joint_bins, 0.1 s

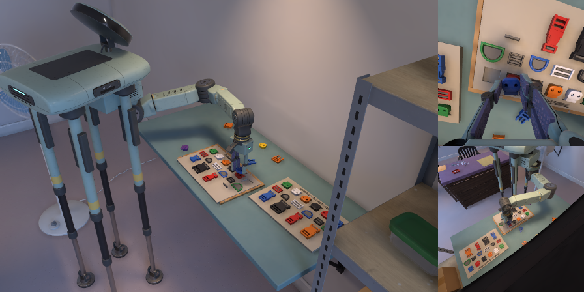R joints 37 100 85 85 79 96 62, 323 -555 62, -1 1 -100, 9 100 1, 35. Torso joints 558. Base. Camera -766 -1286 1042, 66 51 -55, 61 -79 0

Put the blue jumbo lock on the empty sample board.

135 127 130 119 130 128 145 0 128 128 128 128
